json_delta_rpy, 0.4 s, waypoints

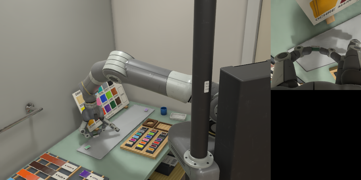R 588 411 36, 0 0 -100, 20 -98 0, 22, tips 0 -25 158, 30 114 166, 0 21 160, -30 117 164. Base. Camera -659 500 843, 88 -23 -41, -28 -96 -6

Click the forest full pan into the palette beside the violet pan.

{"arm": {"position": {"x": -37.7, "y": -94.6, "z": 24.3}, "rotation": {"roll": -2.2, "pitch": -0.5, "yaw": 35.2}, "grip": 0.12, "thumb": {"thumb_x": 0.0, "thumb_y": 1.4, "thumb_z": -0.5}, "index": {"index_x": 0.0, "index_y": 3.1, "index_z": -2.8}, "middle": {"middle_x": 0.0, "middle_y": -2.8, "middle_z": -1.3}, "ring": {"ring_x": 0.0, "ring_y": 0.7, "ring_z": -0.2}}}
